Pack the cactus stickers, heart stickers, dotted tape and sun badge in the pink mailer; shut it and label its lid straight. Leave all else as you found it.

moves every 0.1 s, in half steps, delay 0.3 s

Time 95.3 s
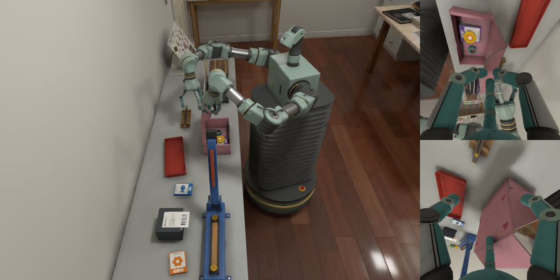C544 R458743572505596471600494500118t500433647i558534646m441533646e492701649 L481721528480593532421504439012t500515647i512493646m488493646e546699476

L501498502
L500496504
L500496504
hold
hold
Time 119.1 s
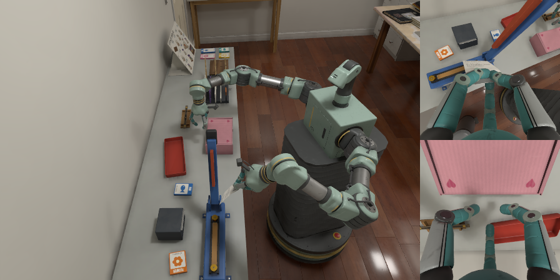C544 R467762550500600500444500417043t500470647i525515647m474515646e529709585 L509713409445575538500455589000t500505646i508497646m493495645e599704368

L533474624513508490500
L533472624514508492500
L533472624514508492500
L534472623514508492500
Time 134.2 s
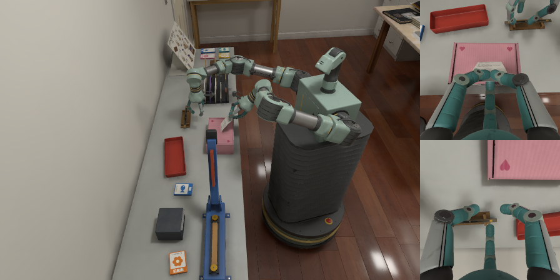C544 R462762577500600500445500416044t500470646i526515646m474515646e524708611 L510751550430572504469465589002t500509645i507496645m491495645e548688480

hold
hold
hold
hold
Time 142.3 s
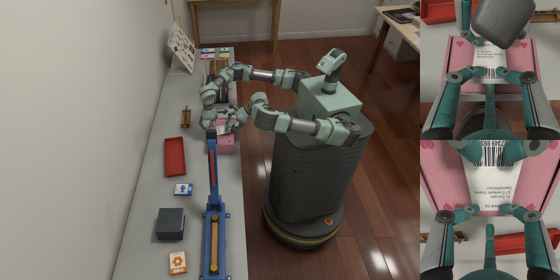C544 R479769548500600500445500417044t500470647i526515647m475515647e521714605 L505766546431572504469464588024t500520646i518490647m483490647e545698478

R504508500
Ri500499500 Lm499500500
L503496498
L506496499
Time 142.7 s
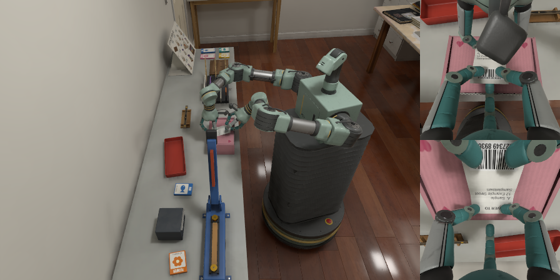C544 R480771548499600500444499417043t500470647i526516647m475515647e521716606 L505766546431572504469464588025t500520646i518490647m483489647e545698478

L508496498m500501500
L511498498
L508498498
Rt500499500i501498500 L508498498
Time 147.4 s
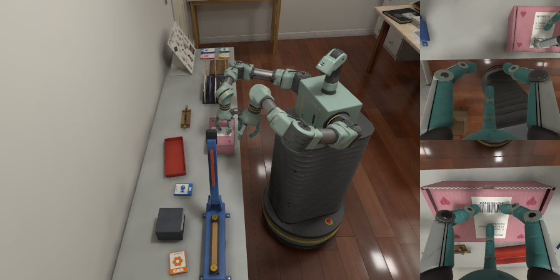C544 R501770546499600500444499417044t500470647i526515647m474515647e523717613 L522736497472596502457486589054t500535646i531482647m470482647e564680431

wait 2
R503476501m499501501
R503450505t500498500i501501500m497502501
R503434517
R505438529t500496500i503502500m497502500
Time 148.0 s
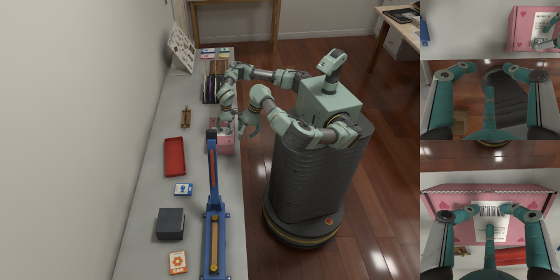C544 R502772546499600500444499417043t500470647i526515647m475514646e523718613 L522736497472596502457486589054t500535646i531482647m470482647e564680431

R507448544
R506454554t500497500i503502500m498501500
R507456560t500496500i503502500m497502500
R507456560i503502500
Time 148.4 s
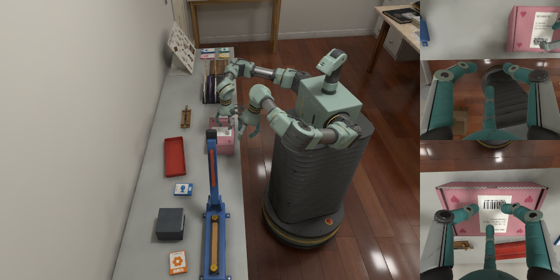C544 R502763549500600500444500417048t500468647i528516647m472516647e525713615 L521736497472596502457486589054t500535646i531482647m470482647e564680431

R507456560t500495500i504502500m496502500
R507458560t500497500
R507458560t500495500i504502500m495502500
R506456561t500497500m497502500
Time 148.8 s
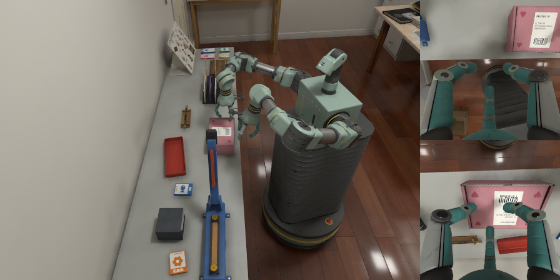C544 R503756558500600500444499417055t500464647i531518647m469518647e530708624 L521736497472596502457486589054t500535646i531482647m470482647e564680431

R506456561t500495500i505503500m495503500
R505458557
R506472538
hold
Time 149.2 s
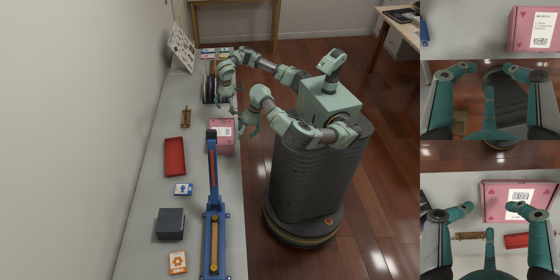C544 R504749569500600500445499417064t500459647i535520647m465520647e536704632 L521736497472596502457486589054t500535646i531482647m470482647e564680431

hold
hold
hold
hold
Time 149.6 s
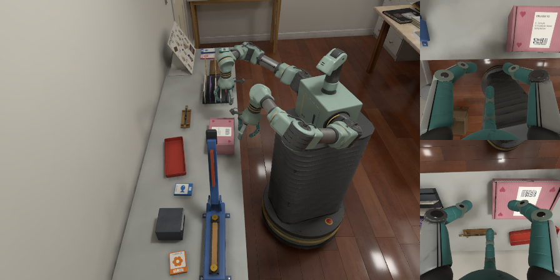C544 R504742579500600499444499417073t500455647i539522647m461522647e540701637 L522736497472596502457486589054t500535646i531482647m470482647e564680431

hold
hold
hold
hold
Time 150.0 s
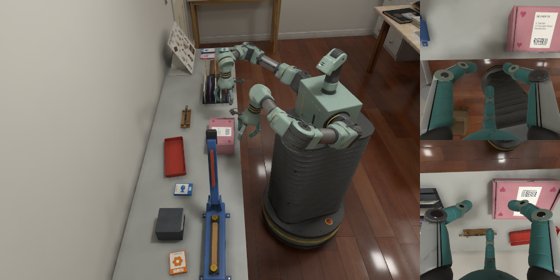C544 R504743579500600500444500417073t500455647i539522647m461522647e540701637 L521736497472596502457486589054t500535646i531482647m470482647e564680431

hold
hold
hold
hold
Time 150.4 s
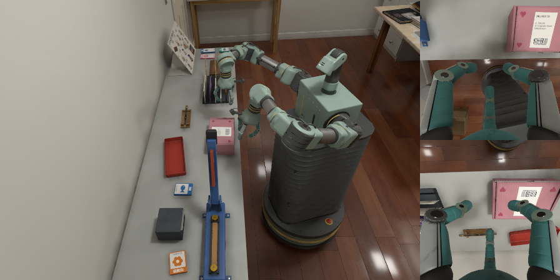C544 R504743579500600500444500417073t500455647i539522647m461522647e540701637 L521736497472596502457486589054t500535646i531482647m470482647e564680431

hold
hold
hold
hold
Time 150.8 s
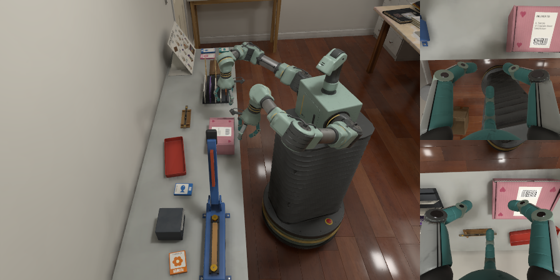C544 R504743579500600500444500417073t500455647i539522647m461522647e540701637 L521736497472596502457486589054t500535646i531482647m470482647e564680431

done
